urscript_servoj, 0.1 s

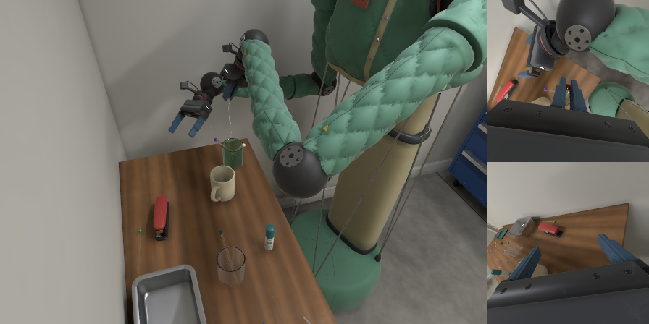R joints -20 7 16 124 51 -53 161, 583 -330 110, 82 37 -43, 22 -91 -35, 110. L joints 62 1 -97 119 38 -91 -155, 410 -303 206, 30 -28 -91, -95 -2 -30, 9. Torso joints 944. Camera 936 561 852, -41 -60 -69, -83 56 1
servoj([-0.3414, 0.1200, 0.2751, 2.1643, 0.8864, -0.9219, 2.8124]) # right
rq_move(0) # right
servoj([1.0784, 0.0144, -1.6950, 2.0719, 0.6678, -1.5800, -2.7076]) # left
rq_move(233) # left
set_torso([0.944])

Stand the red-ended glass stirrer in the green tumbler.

servoj([1.0759, 0.0177, -1.7001, 2.0698, 0.6631, -1.5747, -2.7084]) # left
rq_move(254) # left
